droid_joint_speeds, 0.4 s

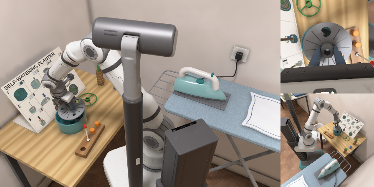R joints -39 30 108 -22 46 109, 488 273 158, 16 -22 -96, -81 -59 1, 33. Torso joints 481. Base. Camera -537 329 1107, 68 -29 -67, -40 -91 -1

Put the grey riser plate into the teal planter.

[-0.04, 0.17, -0.20, -0.15, 0.10, 0.13, 1.00, 0.000, 0.000, 0.000, 0.000]
